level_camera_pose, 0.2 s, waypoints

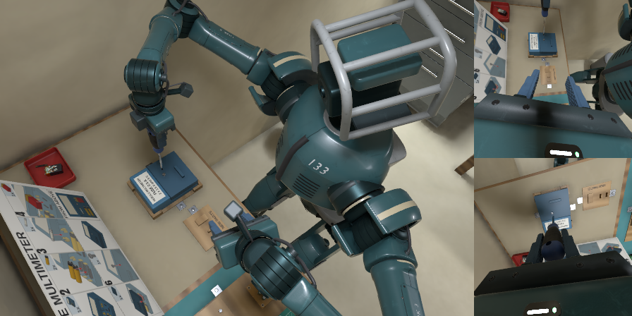R -126 724 491, 2 100 0, 65 -1 -76, 33. L 47 674 261, -30 71 64, 91 0 42, 52. Base. Camera 970, 8 85 52, 100 -10 0
R469681373502600500565499424033 L512668315470571564591500542052 B500500500

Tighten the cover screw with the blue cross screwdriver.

R468681373501600499567499426000
